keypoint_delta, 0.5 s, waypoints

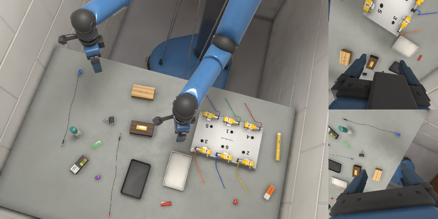R -259 1055 529, -4 100 -8, -29 6 95, 94. L 59 1121 279, -4 100 -4, 6 -4 -100, 94. Base. Camera 1322, 0 96 29, 100 0 0

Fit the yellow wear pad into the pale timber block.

R499500500 L499500500 B541564337
